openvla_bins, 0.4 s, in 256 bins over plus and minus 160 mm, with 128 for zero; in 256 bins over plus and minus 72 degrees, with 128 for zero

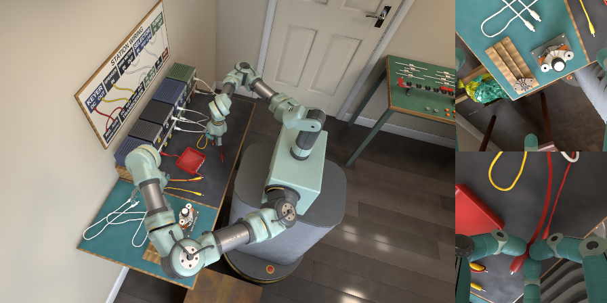R -61 -58 1332, -11 52 85, 98 21 0, 4, tips 0 -14 132, 5 4 131, -8 6 131. L -244 159 940, -5 56 83, 29 -78 55, 142, tips 0 82 147, 71 -41 147, -71 -41 147. Base. Camera 1190, 5 -56 -83

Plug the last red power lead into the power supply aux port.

127 119 79 125 147 183 0 128 128 128 128 128 128 128 128 128 128 128 128 128 128 128 255 128 128 128 128 128 128 128 128 128 128 128 128
